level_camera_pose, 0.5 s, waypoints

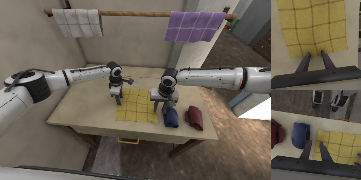R 139 531 307, 0 100 0, -99 0 11, 34. L -104 565 405, 0 100 0, -10 0 -99, 48. Base. Head 6 49. Camera 1358, 0 75 66, 100 0 0
R535633327500600500401500511034 L474641351500600500490500401048 B500500500 E500500

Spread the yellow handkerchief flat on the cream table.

R527629336500600500401500511070 L474642351500600500490500401048
